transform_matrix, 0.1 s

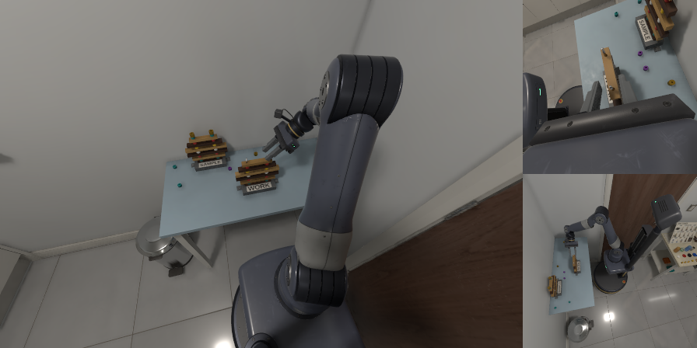R 489 -10 198, 1 71 -71, 100 -1 0, 34. Base. Head -14 53. Camera 13 134 720, 59 -15 -79, -25 -97 0
matrix: 0.005 1.000 0.012 0.489 0.708 -0.011 0.706 -0.010 0.706 0.005 -0.708 0.198; gripper: 0.034
base: 0.000 0.000 0.000
head: -0.249 0.918

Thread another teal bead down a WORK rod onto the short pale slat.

matrix: -0.027 0.999 -0.018 0.488 0.701 0.032 0.712 0.015 0.713 0.007 -0.702 0.216
